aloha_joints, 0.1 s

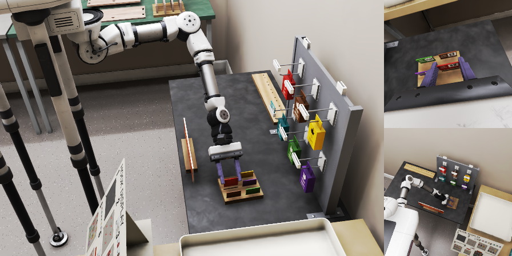R joints -11 92 130 101 -18 3 117, 620 -402 780, -5 -78 -63, -100 7 -1, 49. Torso joints 683. Base. Camera 289 -1301 1769, 17 76 -62, 97 -26 -5
[-0.198, 1.613, 2.277, 1.756, -0.316, 0.050, 2.036, 0.44, 0.683, 0.000, 0.000, 0.000]

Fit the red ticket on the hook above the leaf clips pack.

[-0.260, 1.622, 2.211, 1.835, -0.320, -0.032, 2.015, 0.39, 0.683, 0.000, 0.000, 0.000]
